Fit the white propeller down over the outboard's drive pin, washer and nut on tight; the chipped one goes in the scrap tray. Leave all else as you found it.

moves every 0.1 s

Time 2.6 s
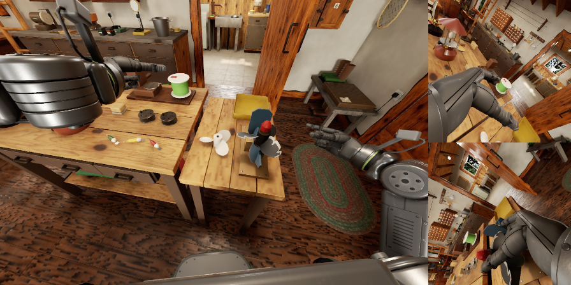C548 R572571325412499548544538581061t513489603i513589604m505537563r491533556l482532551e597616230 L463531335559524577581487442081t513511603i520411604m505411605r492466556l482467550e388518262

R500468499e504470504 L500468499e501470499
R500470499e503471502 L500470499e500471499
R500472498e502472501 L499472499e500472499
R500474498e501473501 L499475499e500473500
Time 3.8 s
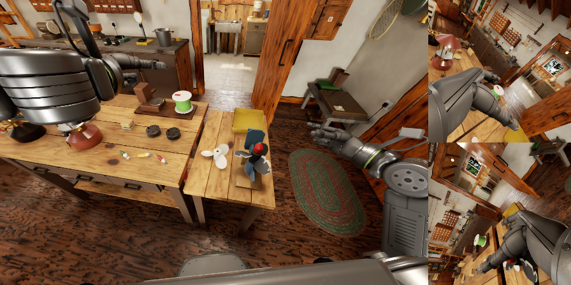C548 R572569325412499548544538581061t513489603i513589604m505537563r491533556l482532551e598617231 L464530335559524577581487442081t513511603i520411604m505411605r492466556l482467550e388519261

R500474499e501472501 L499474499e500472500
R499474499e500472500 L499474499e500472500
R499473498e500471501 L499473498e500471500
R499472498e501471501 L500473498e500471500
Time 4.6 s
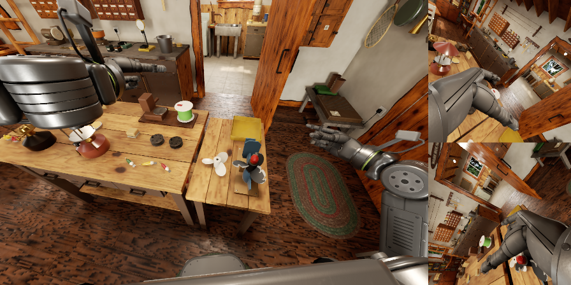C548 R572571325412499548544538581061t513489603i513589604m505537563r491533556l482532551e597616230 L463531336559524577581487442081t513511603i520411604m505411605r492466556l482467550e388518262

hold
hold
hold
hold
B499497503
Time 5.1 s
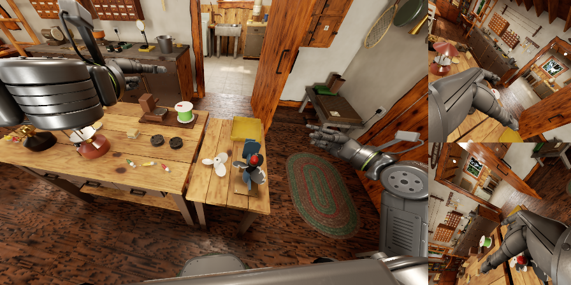C548 R572571325412499548544538581061t513489603i513589604m505537563r491533556l482532551e597616230 L463532336559524577581487442081t513511603i520411604m505411605r492466556l482467550e388518262

B497491509
B495483515
B494476522
B492469528
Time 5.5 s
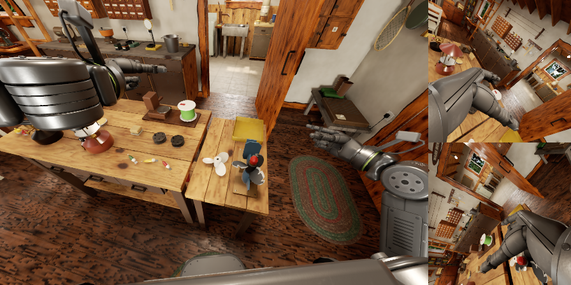C548 R573571325412499548544538581061t513489603i513589604m505537563r491533556l482532551e598616229 L464532335559524577581487442081t513511603i520411604m505411605r492466556l482467550e389518262

B491463534
B489457540
B488452545
B487447549
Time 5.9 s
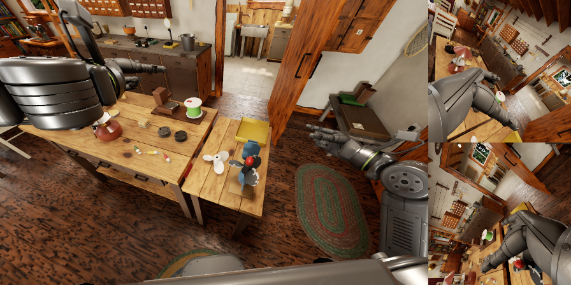C548 R572571325412499548544538581061t513489603i513589604m505537563r491533556l482532551e595616228 L464532335559524577581487442081t513511603i520411604m505411605r492466556l482467550e387518265

B487442553
B486438556
B485436559
B485434561
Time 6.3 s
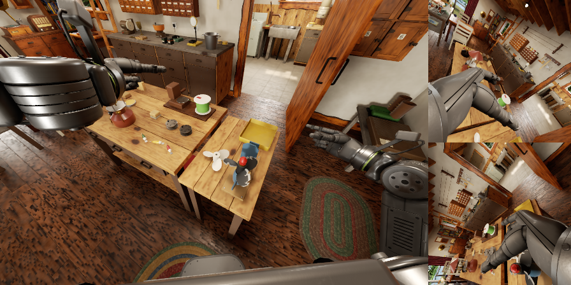C548 R572572325412499548544538581061t513489603i513589604m505537563r491533556l482532551e596616229 L463532335559525577581487442081t513511603i520411604m505411605r492466556l482467550e387518261

B485433562
B485432562
B485433562
B485434561
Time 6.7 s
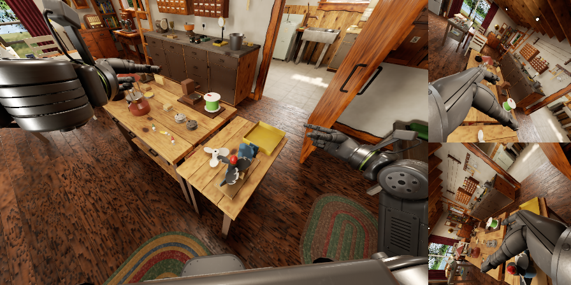C548 R569571325412498548544538582061t513489603i513589604m505537563r491533556l482532551e590616230 L460531335559524577581488442081t513511603i520411604m505411605r492466556l482467550e379520264

B485436559
B486438557
B487442554
B487446549
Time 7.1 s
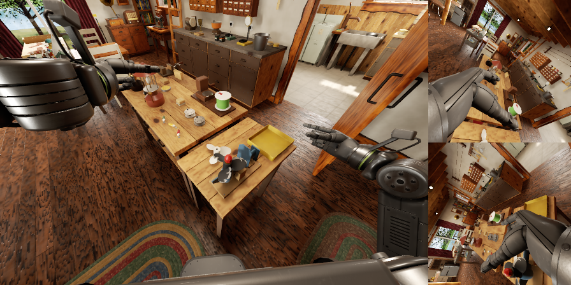C548 R568571325412499548544538581061t513489603i513589604m505537563r491533556l482532551e590615229 L460531335559524577581487442081t513511603i520411604m505411605r492466556l482467550e378520262

B488451545
B489457540
B491463535
B492469529
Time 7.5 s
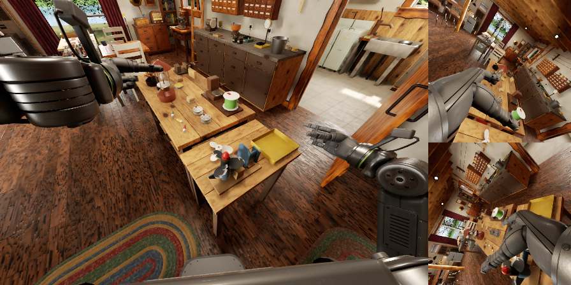C548 R570571327412499548544538582061t513489603i513589604m505537563r491533556l482532551e596615234 L461531337559524577581487442081t513511603i520411604m505411605r492466556l482467550e385519264

B494475523
B495482516
B497490509
B499496504
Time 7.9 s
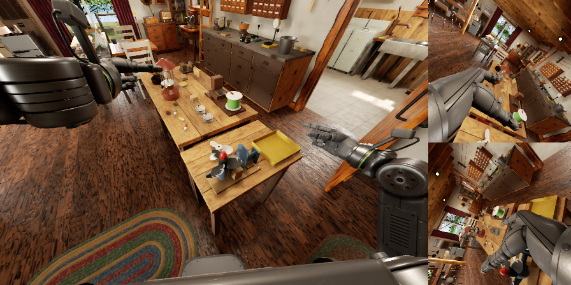C548 R570571327412499548544538582061t513489603i513589604m505537563r491533556l482532551e594615233 L461531337559524577581487442081t513511603i520411604m505411605r492466556l482467550e383519263

B500496504
B499490509
B498483515
B498476521
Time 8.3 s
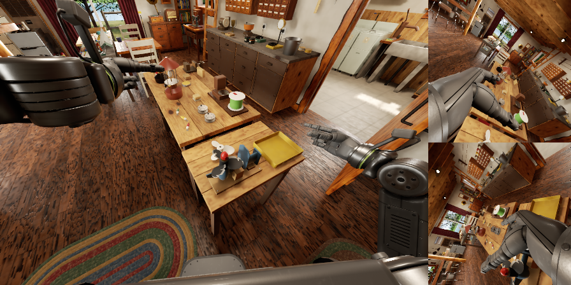C548 R571571327412499548544538581061t513489603i513589604m505537563r491533556l482532551e596615232 L462531337559524577581487442081t513511603i520411604m505411605r492466556l482467550e385519264

B498469526
B498464531
B498459536
B498453540
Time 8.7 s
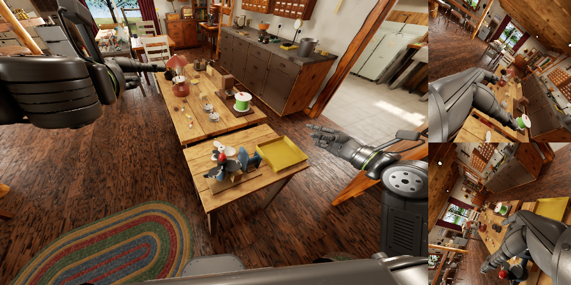C548 R573571325412499548544538581061t513489603i513589604m505537563r491533556l482532551e597615228 L464531336559524577581487442081t513511603i520411604m505411605r492466556l482467550e388517263

B497448544
B497444547
B497441550
B498439553
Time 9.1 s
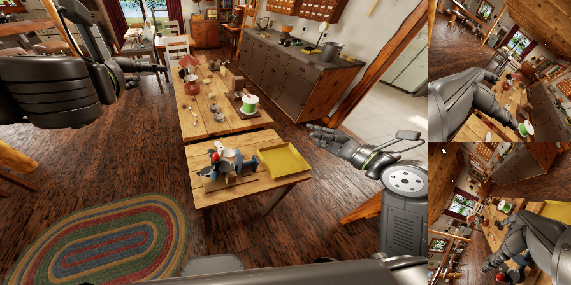C548 R572571326412499548544538581061t513489603i513589604m505537563r491533556l482532551e594615229 L463531336559524577581487442081t513511603i520411604m505411605r492466556l482467550e386517265

B498437555
B498435556
B498434557
B498434557
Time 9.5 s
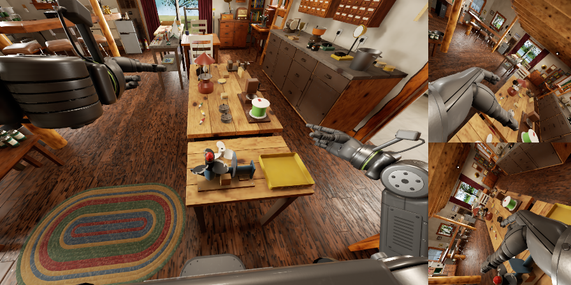C548 R572571326412499548544538581061t513489603i513589604m505537563r491533556l482532551e594615228 L463531336559524577581487442081t513511603i520411604m505411605r492466556l482467550e386517265

B497435556
B497436555
B497437553
B497440551
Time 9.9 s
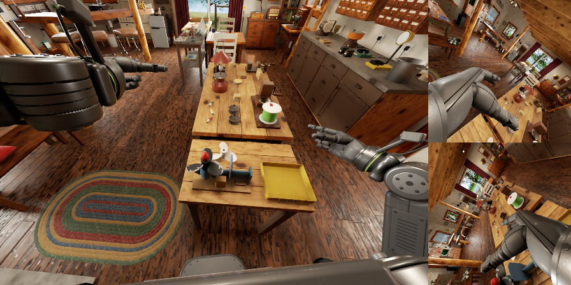C549 R574570323412500548544538581061t513489603i513589604m505537563r491533556l482532551e598615224 L465531334559524577581486442081t513511603i520411604m505411605r492466556l482467550e390516261

B497444548
B498448545
B499453541
B499458537
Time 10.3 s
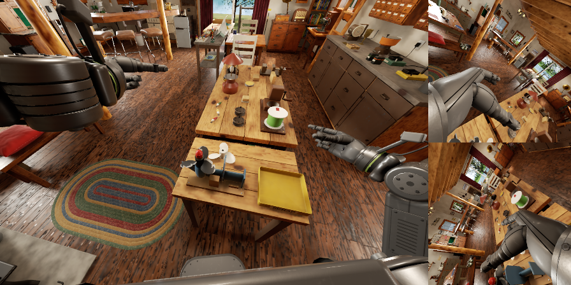C548 R574571324412499548544538581061t513489603i513589604m505537563r491533556l482532551e598615228 L465531334559524577581487442081t513511603i520411604m505411605r492466556l482467550e390516261

B498463532
B497469527
B498475522
B498481517
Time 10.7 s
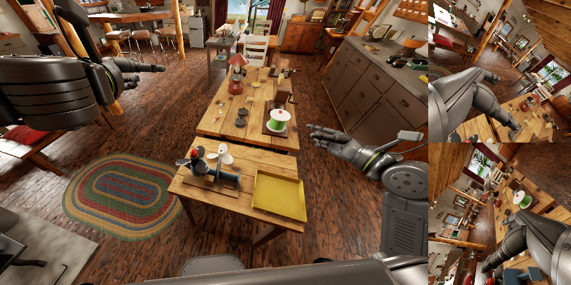C548 R571571324412498548544538581061t513489603i513589604m505537563r491533556l482532551e593615228 L463531335559525577581488442081t513511603i520411604m505411605r492466556l482467550e384517261

B498487512
hold
hold
hold
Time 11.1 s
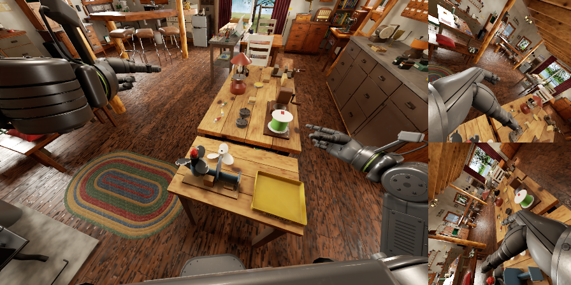C548 R570570323412499548544538581061t513489603i513589604m505537563r491533556l482532551e595615227 L461531333559524577581487442081t513511603i520411604m505411605r492466556l482467550e384518257

hold
hold
hold
hold
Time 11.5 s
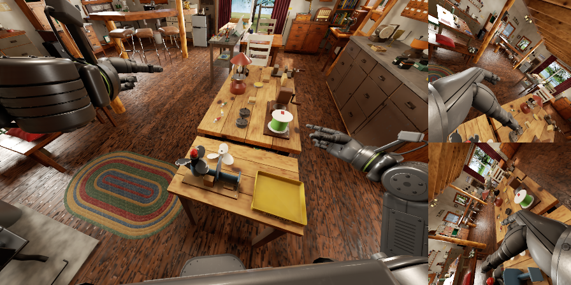C549 R571571323412499548544538581061t513489603i513589604m505537563r491533556l482532551e595615226 L462531333559525577581487442081t513511603i520411604m505411605r492466556l482467550e384518257

hold
hold
L499502498499500500500
L503507500497502499500
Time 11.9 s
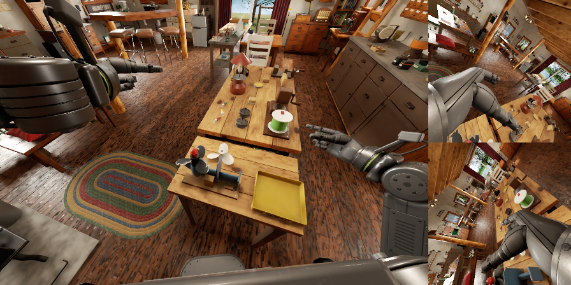C548 R571571323412499548544538581061t513489603i513589604m505537563r491533556l482532551e595615227 L462531333559525577581487442081t513511603i520411604m505411605r492466556l482467550e385518258

L508514500493504498500
L513522500487507496500
L519531498482509494500
L525538495477512491500e512500520
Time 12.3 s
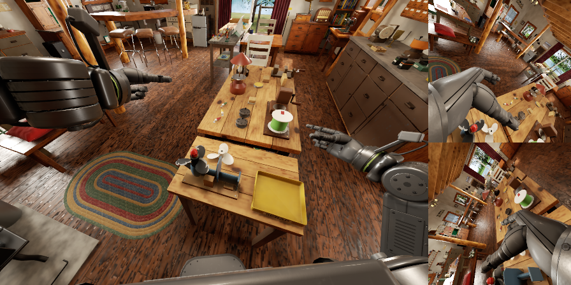C548 R571571323412499548544538581061t513489603i513589604m505537563r491533556l482532551e595615227 L466537334565531570576477440081t513511603i520411604m505411605r492466556l482467550e385519260

L533544491472514488500e514499522
L539546487468516484500e515501524
L546544481465517479500e516504527
L552538477462517473500e517507530
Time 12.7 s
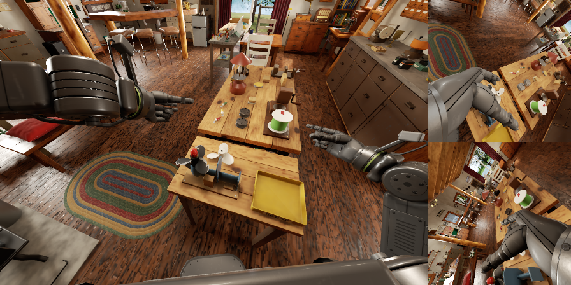C548 R571571323412499548544538581061t513489603i513589604m505537563r491533556l482532551e595615227 L482554328583538541556439443081t513511603i520411604m505411605r492466556l482467550e388519265

L557529475460516467500e518510532
L559517476459513460500e519513533
L559504483459507455500e521517535
L555491495460500450500e522520535
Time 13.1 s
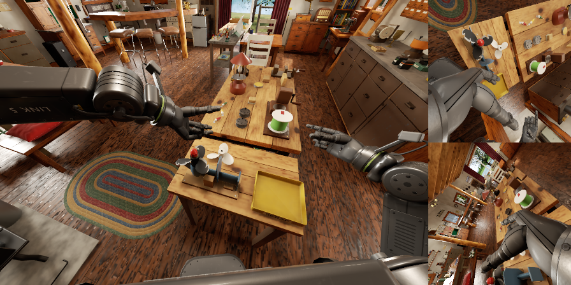C548 R571571323412499548544538581061t513489603i513589604m505537563r491533556l482532551e595615227 L500559321597515517520407471081t513511603i520411604m505411605r492466556l482467550e393523274

L548481511460492447500e523524535
L538475529460483446500e524527534
L525472547460474448500e523529532
L511472560460467451500e522529529
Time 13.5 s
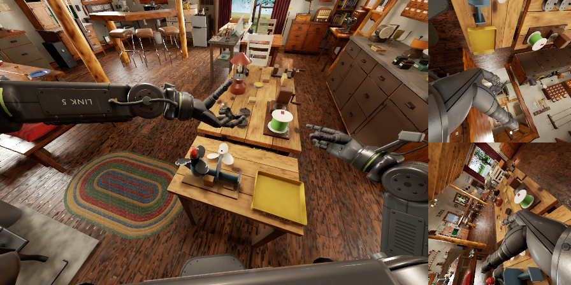C548 R570571323412499548544538581061t513489603i513589604m505537563r491533556l482532551e595615227 L515549332584466541456412517081t513511603i520411604m505411605r492466556l482467550e399530283

L497473565459463454500e521527525
L486475564457461457500e519524521
L477478558454462460500e519520518
L473482547452465463500e517516515
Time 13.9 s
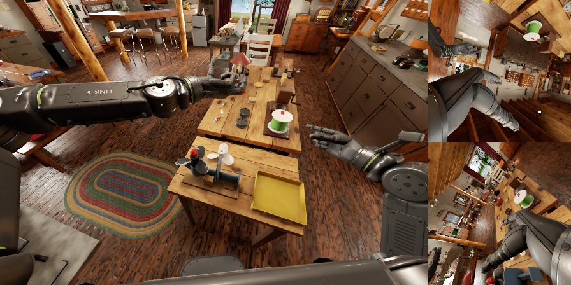C549 R570571323412499548544538581061t513489603i513589604m505537563r491533556l482532551e595615226 L510540354538468587413456522081t513511603i520411604m505411605r492466556l482467550e403537289

L473487535450470466500e516513513
L474496523449474470500e513513511
L476507513448478474500e512513510
L477523505447481479500e511513509
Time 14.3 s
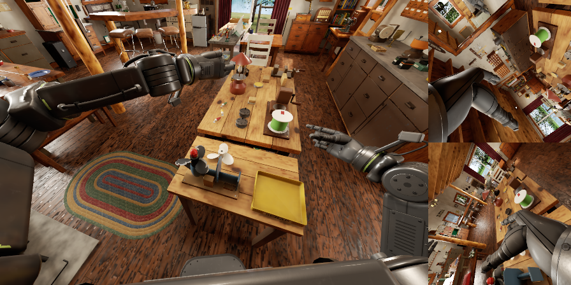C548 R570571323412499548544538581061t513489603i513589604m505537563r491533556l482532551e595615226 L501541364506517598400498507081t513511603i520411604m505411605r492466556l482467550e405541291

L478539498447484484500e510514508
L477554493446487489500e508518507
L475566489447490493500e508523507
L472574485448493496500
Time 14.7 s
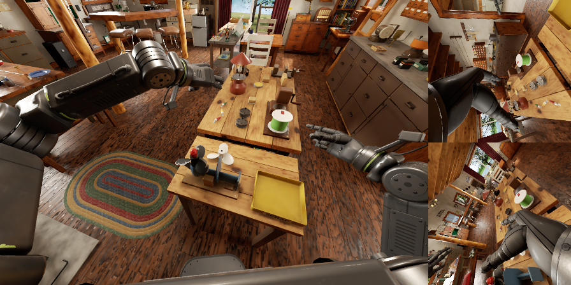C548 R570570323412499548544538581061t513489603i513589604m505537563r491533556l482532551e595615227 L493561361498570571401509489081t513511603i520411604m505411605r492466556l482467550e406546292

L471578481451496498500
L471576477455498499500
L473570475459499499500
L477561475465500498500
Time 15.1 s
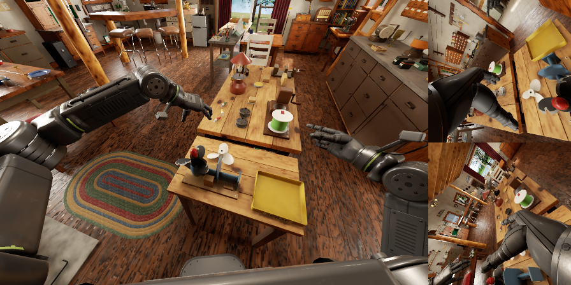C549 R570570323412499548544538581061t513489603i513589604m505537563r491533556l482532551e595615227 L484586353498596527401503483081t513511603i520411604m505411605r492466556l482467550e404556291

L481549477471500498500e506520502
L485537481477500498500e506514502
L489525485484500499500e507509503
L493515490e507506504
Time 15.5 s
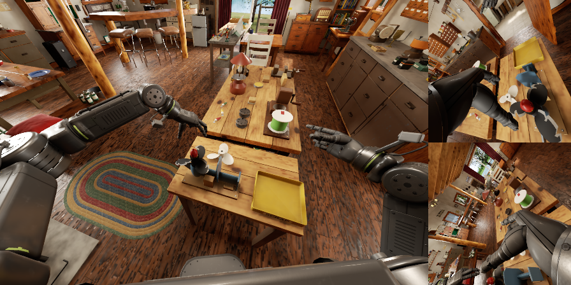C549 R571571323412499548544538581061t513489603i513589604m505537563r491533556l482532551e595615226 L479599347500600502401500483081t513511603i520411604m505411605r492466556l482467550e403562290

L496507494496500500500
hold
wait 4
L498499498
L497499497
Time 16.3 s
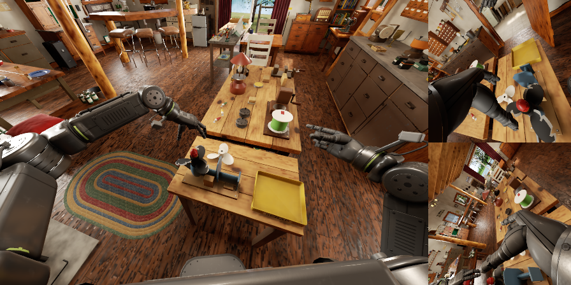C548 R571571323412499548544538581061t513489603i513589604m505537563r491533556l482532551e595615226 L479600346500600500401500483081t513511603i520411604m505411605r492466556l482467550e403562290

hold
hold
hold
hold
L500511498500507500500t500495501i500508501m500505500
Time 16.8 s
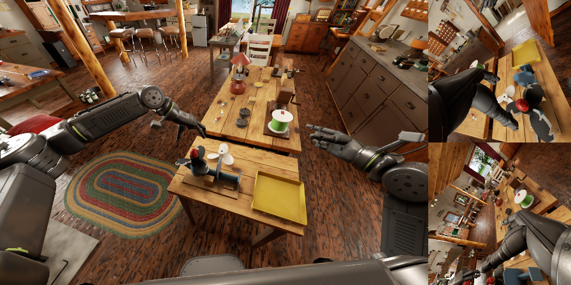C548 R571571323412499548544538581061t513489603i513589604m505537563r491533556l482532551e595615226 L478600346500600500401500483081t513511603i520411604m505411605r492466556l482467550e402562289

L500522498500514500500t500490501i500513501m500511500
L500531497500519499500t500489501i500514501m500512500
L499534497500521499500t500487500i500511500m500512500
L499535497500522499500t500488500i500505500m500512500
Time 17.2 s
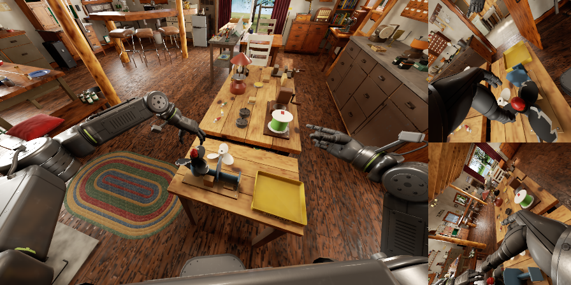C549 R571571323412499548544538581061t513489603i513589604m505537563r491533556l482532551e595615226 L479608346500600500400500501061t513498605i520427606m505423605r492466556l482467550e406567291

L499535497500522500500t500495500i500504500m500505500e526511512
L500535497500521500500t500495500i500504500m500505500e528505514
L500532498501519500500t500493500r500500499e527503513
L499522498501514500500t501473495i499512498m500512497r500500498l501500498e523501511
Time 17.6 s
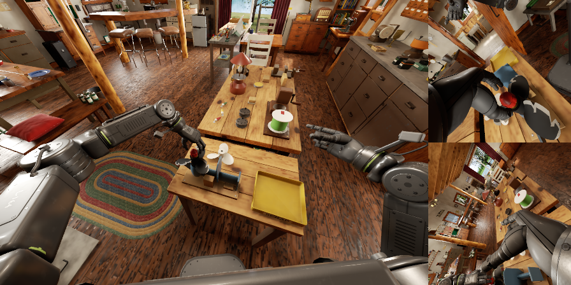C549 R571571323412499548544538581061t513489603i513589604m505537563r491533556l482532551e595615226 L479618345500600499403501523048t513491605i520431606m505430605r492466556l482467550e412570293

Lt500499500i500501500m500501500r500500499l501500500
hold
Lt500510501r500500501
Lt500505500
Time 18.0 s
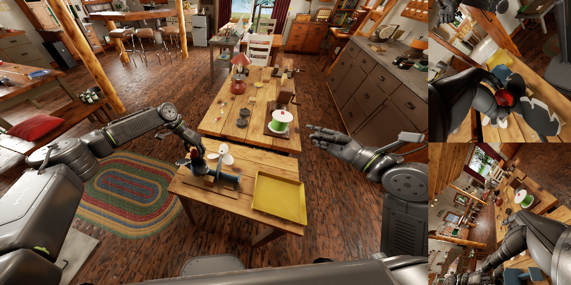C549 R571571323412499548544538581061t513489603i513589604m505537563r491533556l482532551e595615226 L479623345500600500405500532042t513488605i520433606m505433605r492467555l482467550e413570294

hold
L498501498t500494500i500505500m500505500
L497502497
L498503497i500505500m500505500
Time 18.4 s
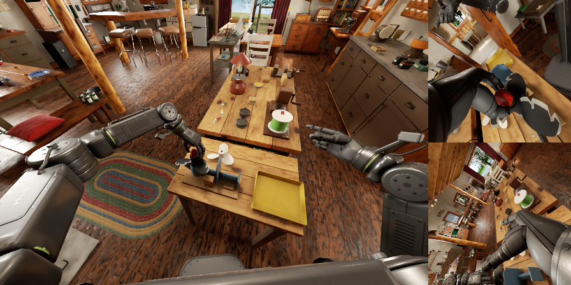C549 R570571323412499548544538581061t513489603i513589604m505537563r491533556l482532551e595615226 L479623345500600500405500532040t513487605i520435606m505435605r492467556l482467550e413570294

Lt500495500i500506500m500505500
Lt500496500i500506500m500505500
Lt500496500i500506500m500505500
Lt500501500m500505500
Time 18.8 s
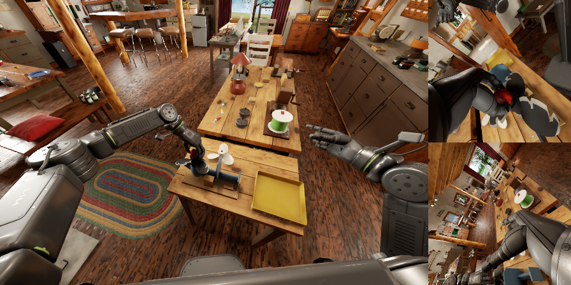C549 R570571323412499548544538581061t513489603i513589604m505537563r491533556l482532551e595615226 L479624345500600500405500532028t513482605i520442606m505441605r492467556l482467550e413571294

Lt500499500i500502500m500501500
L498500498t501486497i499507498m500505498r500500499l500500499
Lt502473492i498513496m500510496r500500497l500500498
Lt503466487i498517494m499515494
Lt503469488l500500498
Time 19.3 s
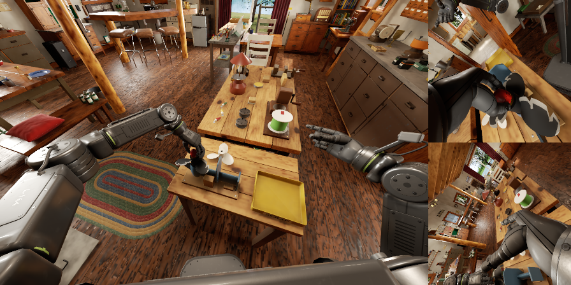C549 R570571323412499548544538581061t513489603i513589604m505537563r491533556l482532551e595615226 L478624345500600500405500532024t513480604i520443606m505442605r492467554l482467548e413571294

L499500498500496500500t503468487i498519493m499517493r500500498l501500498
L499500498500488500500r500500498
L499500498500478500500m500516493r500500498l500500498
L499500498500469500500
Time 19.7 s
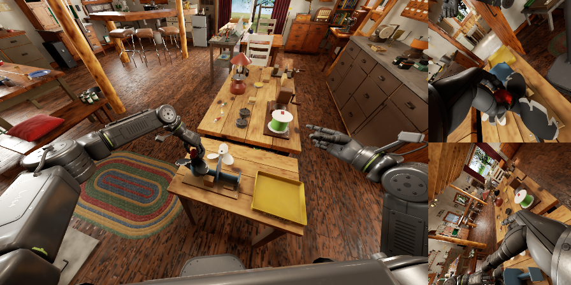C548 R570571323412499548544538581061t513489603i513589604m505537563r491533556l482532551e595615226 L478624345500600500402500521023t512480605i521444605m504443605r492467551l483467546e410571292

L498500499500459500500i497517494r500500498l500500498
L498500500500450500500e479487490
L498500500500444500500
L498500499501440500500t513469487m500518492r500499498l500499499
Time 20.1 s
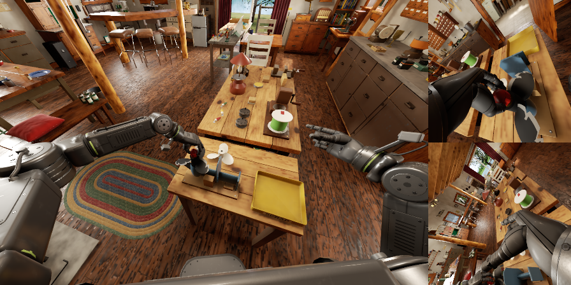C548 R570571323412499548544538581061t513489603i513589604m505537563r491533556l482532551e595615227 L478624345499600499403499478021t505478603i522446605m505442605r492467550l482467544e402567288

L498500499501440499500
L498499499501442498500t518470488i495516494l500499499
L498499499502452498500
L499499498502470499500i495519493r500499499l500499499
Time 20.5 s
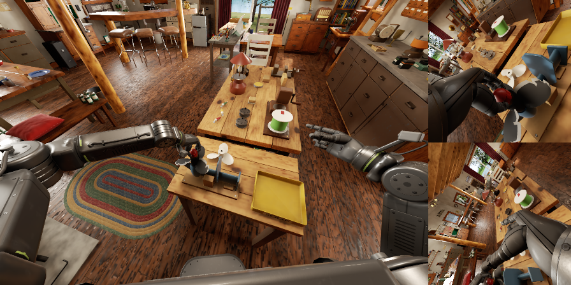C549 R570571323412499548544538581061t513489603i513589604m505537563r491533556l482532551e595615226 L478623345500600499442499419023t513478604i521443606m504443605r492466548l482466543e399565286

hold
L500499497501495500500t505469487i496521492m500515493
hold
Lt503469487r499499500
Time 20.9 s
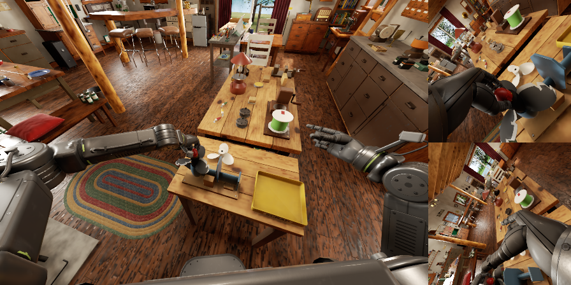C549 R571571323412499548544538581061t513489603i513589604m505537563r491533556l482532551e595615226 L478623345500600500453501412023t516479604i519442606m503444605r492465547l482465543e400566286

hold
Lt502476492i499517495m501511496r500499500
Lt501492498i500506499m501504499r501500500
L500499497t500501500i500499500m500499500
Lt500501500i499499500m500499500r500501500
L500499497500502500500t501502500i499499500m500498500
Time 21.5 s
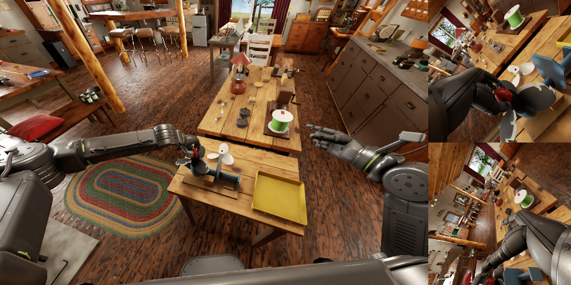C549 R571571323412499548544538581061t513489603i513589604m505537563r491533556l482532551e595615226 L478623345500600500453501412026t516480605i520440606m503443606r492465547l482465543e400566286

L500499498500510500500t501502500i499498500m500498500
L499500498500517500500t500506500i499495499m500495499r500500501l500501501
L499500499500516500500t498509500i500491499m501490499r500502502
Lt497507500i501494499m502491499r500501505l500502504
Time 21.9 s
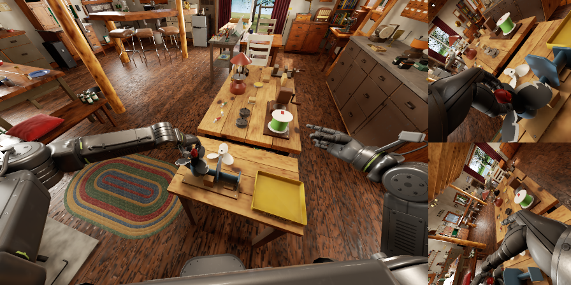C548 R571571323412499548544538581061t513489603i513589604m505537563r491533556l482532551e595615226 L479623345500600500443500418034t516484605i519437606m503438605r492465548l482465543e399565286

L498500499i501497500m502496500
Lt498501500r500500503
Lr500500502l501500504
Lm501500500r500500502
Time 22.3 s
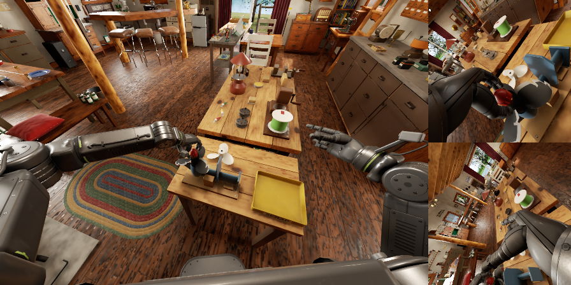C548 R571571323412499548544538581061t513489603i513589604m505537563r491533556l482532551e595615226 L478623345500600500438500421045t513489605i520432605m505432605r492467553l482467547e399565286

hold
Lr500500502l500500501
L499501498
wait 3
R492504505500499494500t500503501i500498501 L488501498
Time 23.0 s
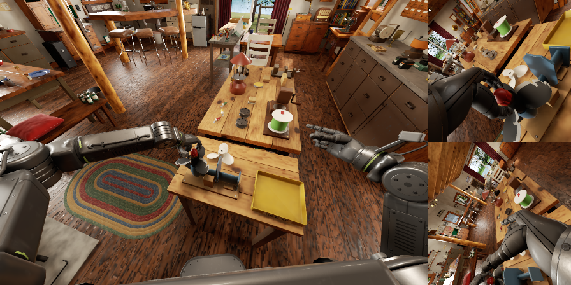C548 R571571323412499548544538581061t513489603i513589604m505537563r491533556l482532551e595615227 L478623345500600500438500421045t513489605i520432605m505432605r492467555l482467550e399565286

R485510512500497489500t500508501i500492501 L478502498
R475517519500496485500t500511501i500489501 L472502494
R467524524500496483500t500512500i500488500 L473501490
R463528526499495481500t500506500 L480500482i500505500
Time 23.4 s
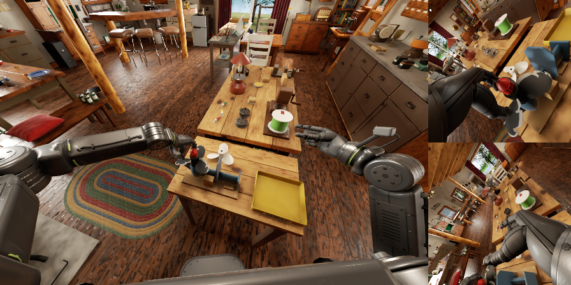C549 R564576329411511545546532583044t513500605i513576606m505537563r491533556l482532551e598614231 L471623344500600500439501421048t513489605i520425605m505432605r492467555l482467550e394565282

R460530527499495480500t500505500i500499499 L488500476i500509500
R459531527500495479500t500506500i500496500 L500500473i501512500
R458532528500495479500t500516499i500486500m500500498r500500498l501501498 L512500473i502513500
R459533528500495479500t500504500i500494500m501500500r500500499l501501499 L522499477499502500500i504510499
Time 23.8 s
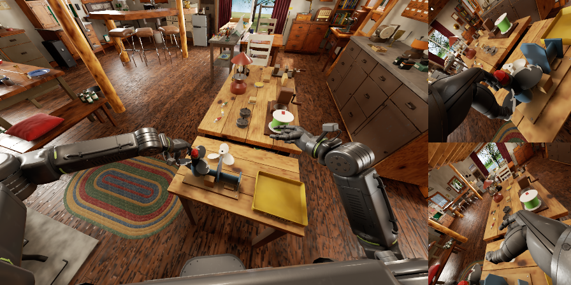C549 R552587338414532539547522586031t513509604i513570605m505537562r491533556l482533550e600612241 L470623337501600501439501421043t513489605i518436605m505432605r492467555l482467550e391565278

R460533530500495479500t500497500i500503500 L527500485e517502517
R460534531499495479500m500500501l500500501 L530501494i501498500
R460533532499495479500 L529502504i500495501m503488503
R461533532499495480500 L523503516i500494501m502482503
